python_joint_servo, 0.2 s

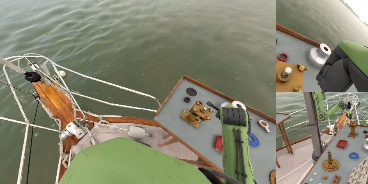R joints 2 34 127 -98 48, 454 -360 246, 8 -13 -99, 75 -64 14, 0, tips 21 44 81, 18 45 124, 6 44 74, -10 40 66. Torso joints 920. Base. Camera 116 24 772, 52 19 -83, 34 -94 0
arm.servo_j([0.043, 0.597, 2.210, -1.705, 0.840])
arm.gripper.move(0.000)
arm.move_thumb(0.021, 0.044, 0.081)
arm.move_index(0.018, 0.045, 0.124)
arm.move_middle(0.006, 0.044, 0.074)
arm.move_ring(-0.010, 0.040, 0.066)
torso.move(0.920)
base.move(0.000, 0.000, 0.000)

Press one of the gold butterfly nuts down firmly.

arm.servo_j([0.019, 0.609, 2.268, -1.762, 0.927])
arm.move_thumb(0.022, 0.045, 0.081)
arm.move_index(0.017, 0.047, 0.124)
arm.move_middle(0.006, 0.043, 0.075)
arm.move_ring(-0.010, 0.040, 0.067)
